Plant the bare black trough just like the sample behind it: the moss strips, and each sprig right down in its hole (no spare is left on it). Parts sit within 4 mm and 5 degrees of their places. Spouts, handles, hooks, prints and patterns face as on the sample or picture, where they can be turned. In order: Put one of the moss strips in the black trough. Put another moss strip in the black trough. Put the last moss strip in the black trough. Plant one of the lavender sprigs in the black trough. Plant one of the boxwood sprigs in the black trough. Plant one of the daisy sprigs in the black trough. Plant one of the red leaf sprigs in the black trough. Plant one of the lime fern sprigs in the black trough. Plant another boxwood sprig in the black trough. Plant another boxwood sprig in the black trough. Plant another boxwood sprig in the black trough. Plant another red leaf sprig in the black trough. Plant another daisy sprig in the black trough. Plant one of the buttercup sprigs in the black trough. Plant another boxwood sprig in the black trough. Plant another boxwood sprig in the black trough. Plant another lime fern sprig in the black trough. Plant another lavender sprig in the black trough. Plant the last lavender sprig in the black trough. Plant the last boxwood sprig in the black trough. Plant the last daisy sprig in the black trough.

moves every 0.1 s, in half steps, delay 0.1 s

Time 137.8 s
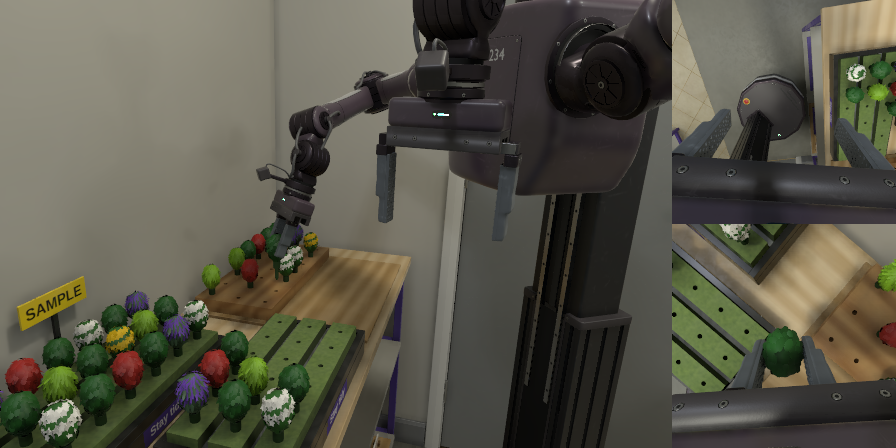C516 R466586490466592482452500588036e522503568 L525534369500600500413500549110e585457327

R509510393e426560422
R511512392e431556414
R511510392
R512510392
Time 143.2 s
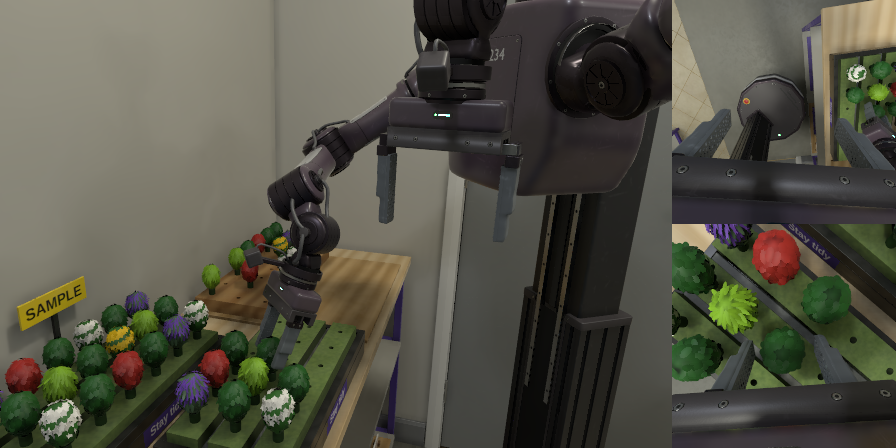C516 R472605424466592482452500588062e495532513 L525534369500600500413500549110e585457327

R489426546e482460532
R480460581e499468570
R475488604e517476596
R476500611e530478602
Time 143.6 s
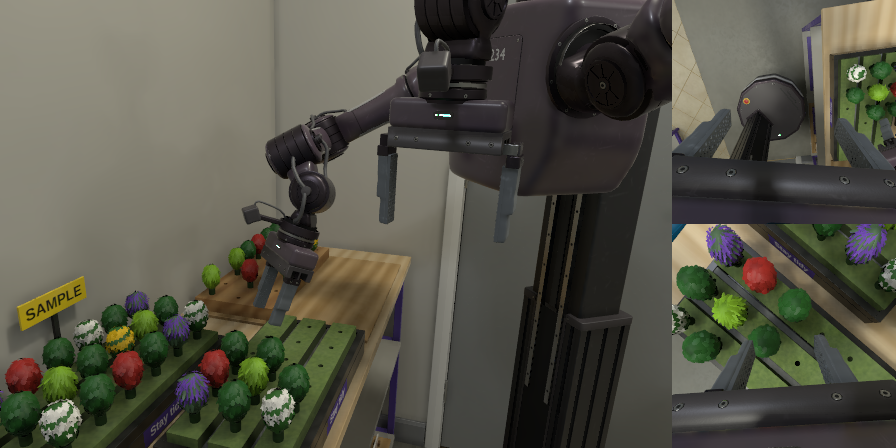C516 R469591434466592482452500588062e493526521 L525534368500600500413500549110e585457327

R475506609e537476599
R476508606e542470595
R475506604
R475506604
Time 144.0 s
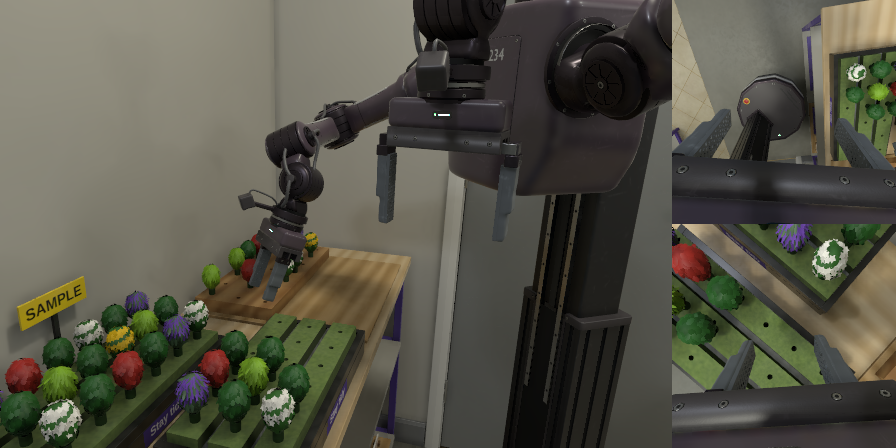C516 R463592458466592482452500588062e501520544 L525534369500600500413500549110e585457327

R475506604
R475508604
R475506604
R476506606
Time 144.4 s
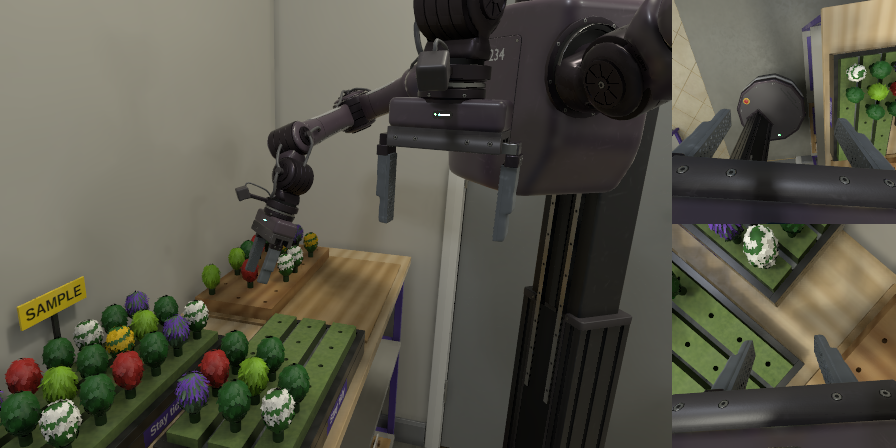C516 R458593481466592482452500588062e513512560 L525534369500600500413500549110e585457327

R476506606
R475506604
R477506604
R477506604
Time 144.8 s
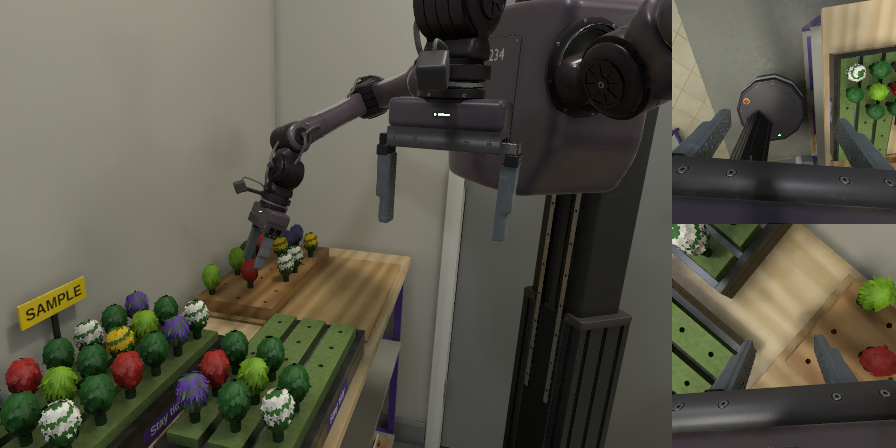C516 R452595504466592482452500588062e523503568 L525534369500600500413500549110e585457327

R477508602
R477512602
R481518585
R488524562
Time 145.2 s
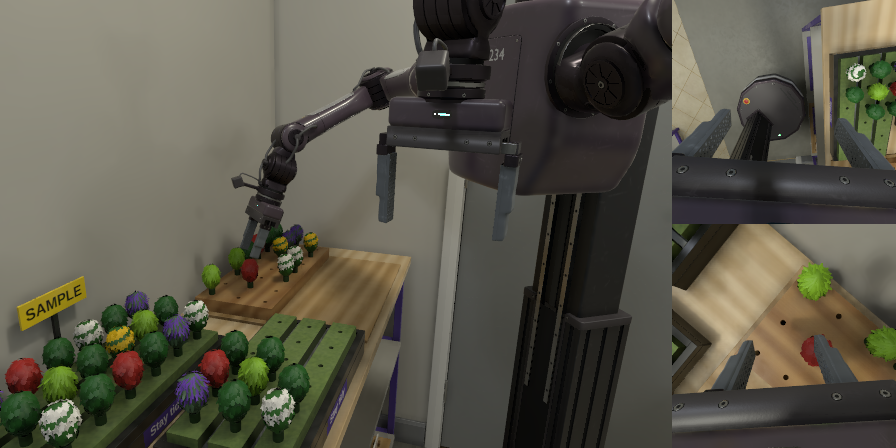C516 R446597527466592482452500588062e528498572 L525534369500600500413500549110e585457327

R492518532
hold
R502500499
hold
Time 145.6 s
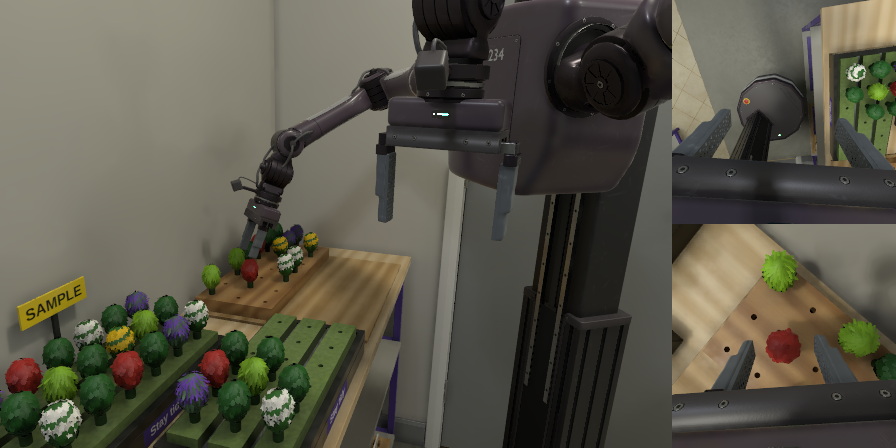C516 R444601536466592482452500588062e528499572 L524534369500600500413500549110e585457327

R504498499
hold
hold
R503498497
hold
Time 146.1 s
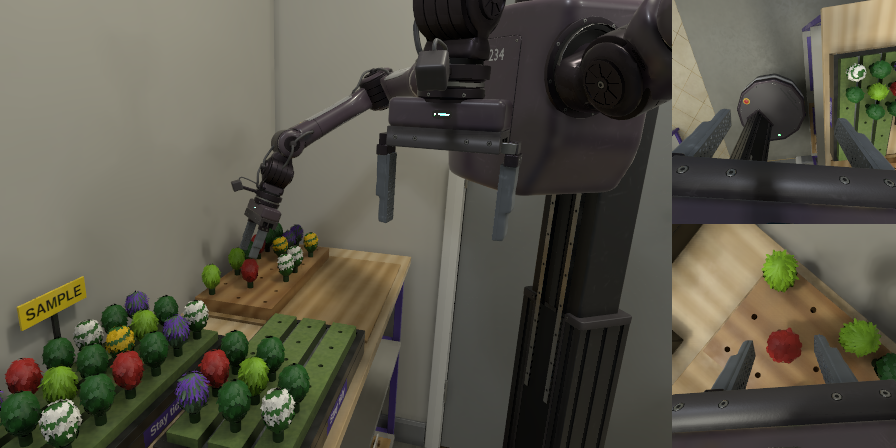C516 R444601536466592482452500588062e528499572 L525534369500600500413500549110e585457327

hold
R502500499
R502518499
R504538499
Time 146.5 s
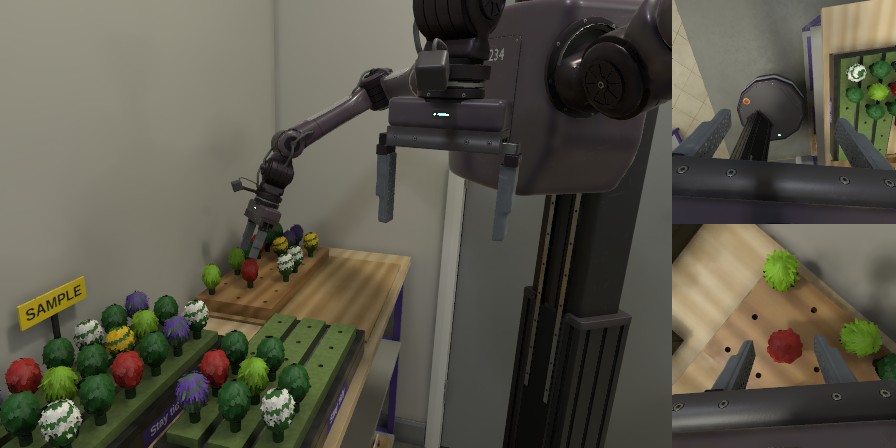C516 R444601536466592482452500588062e528499572 L525534369500600500413500549110e585457327

R504548499
R502550499
R502544499e481518488
R502534499e486514490
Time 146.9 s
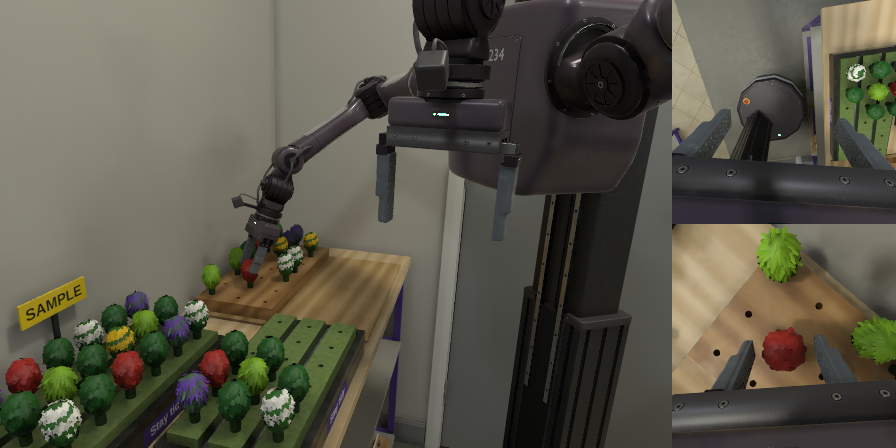C516 R444613536467592482452500588062e526504570 L525534369500600500413500549110e585457327

R501516497
hold
hold
R504498499500500500472
hold
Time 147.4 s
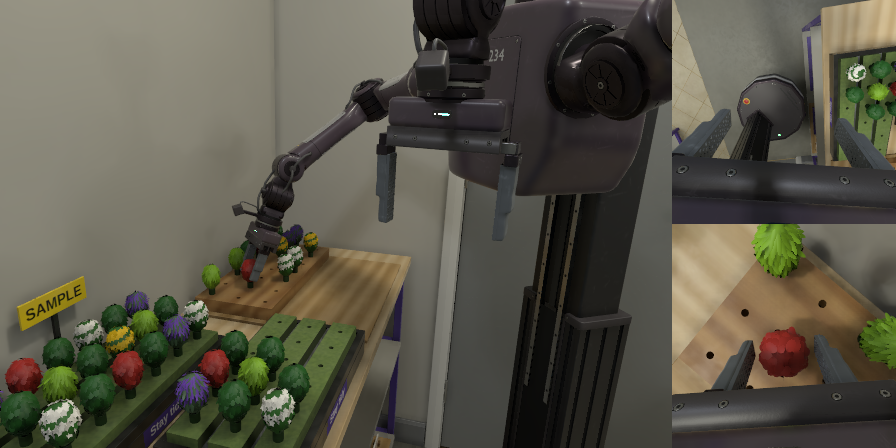C516 R444616535466592482452500588062e524506569 L525534369500600500413500549110e585457327

R502498499
hold
hold
hold
R502492499
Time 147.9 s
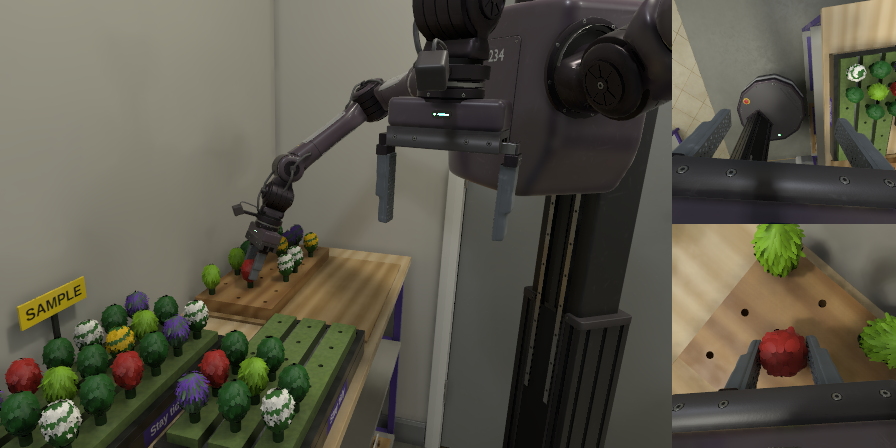C516 R444616535466592482452500588043e524506569 L525534369500600500413500549110e585457327

R502468499
R501440497500500500493
R506416492
R511408477
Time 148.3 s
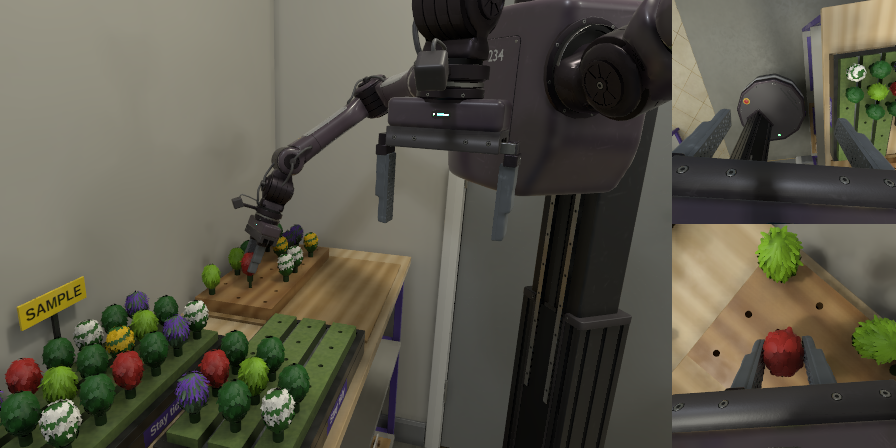C516 R444610535466592482452500588037e526503570 L524534369500600500413500549110e585457327

R520424448
R531452419
R536476404500500500507 L501500497
R537488400
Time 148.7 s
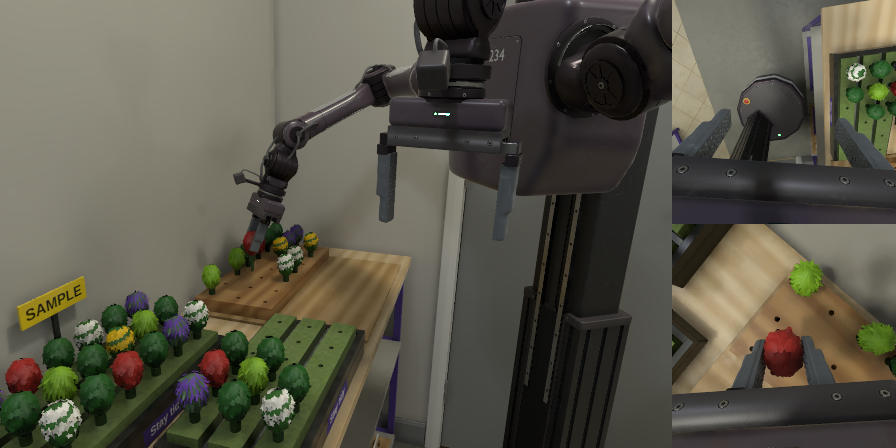C516 R448594525466592482452500588036e529497572 L525534369500600500413500549110e585457327

R539496399
R540500399
R540500399
R540498399e458538470
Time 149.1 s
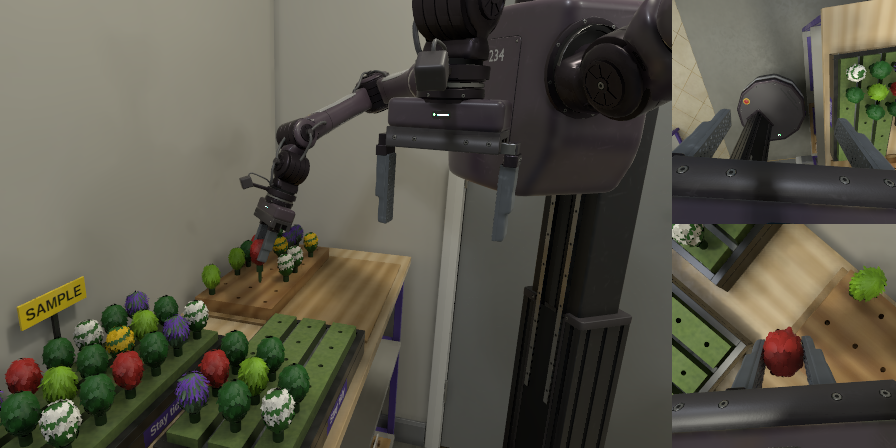C516 R456593503466592482452500588036e525502570 L524534369500600500413500549110e585457327

R539498399e452542462
R539500399e448544455
R539500399
R539498401
